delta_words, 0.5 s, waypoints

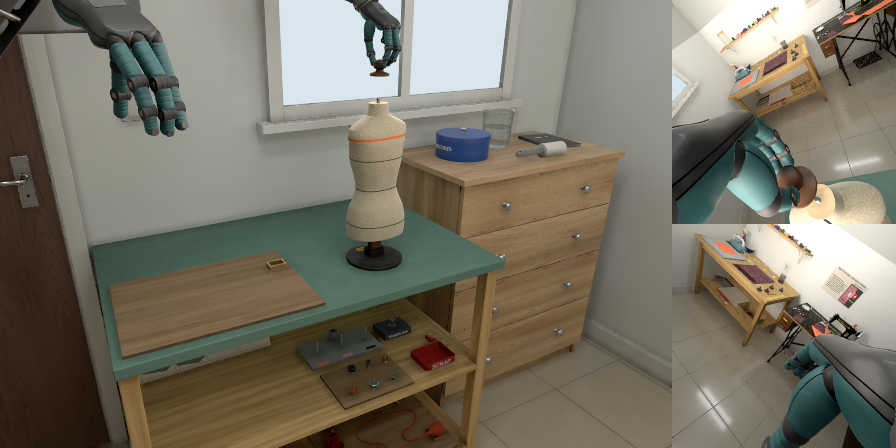R -210 96 559, 5 100 5, 75 0 -67, 96, tips 15 -12 123, 21 106 124, 4 106 125, -13 107 122. L 110 97 1319, 0 100 0, -73 0 68, 23, tips 15 -27 124, 24 -65 125, 7 -66 125, -10 -43 55. Base. Camera 649, 0 38 93, 100 1 0

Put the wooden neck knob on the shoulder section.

R right 0 L left 1 down 23 tipaway 0 close 15t502485496i499508498m500506498r500500500
